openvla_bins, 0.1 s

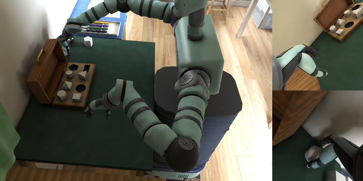R -434 -235 1346, -5 65 76, -99 -11 3, 63, tips 13 1 105, 18 77 105, 3 77 105. L -148 99 913, -5 65 76, 100 8 0, 55, tips 12 -6 105, 18 -73 106, 3 -73 105. Base. Camera 1728, 5 -65 -76

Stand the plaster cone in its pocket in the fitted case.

128 128 128 128 128 128 199 128 128 128 128 128 128 128 128 128 128 128 128 128 128 128 175 128 128 128 128 128 128 128 128 128 128 128 128
